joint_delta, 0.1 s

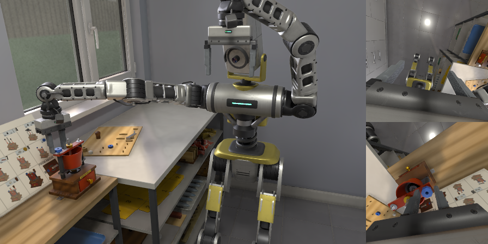R joints 107 24 102 36 66 92 -134, 466 -600 195, 0 0 -100, 96 -27 0, 35. L joints 147 -3 -116 43 -32 115 -134, 403 13 485, 0 0 -100, 0 -100 0, 110. Torso joints 359. Base. Camera 1202 189 624, -88 -35 -33, -36 93 -3

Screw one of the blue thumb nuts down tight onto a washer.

R503501509499490497354500 B500500500
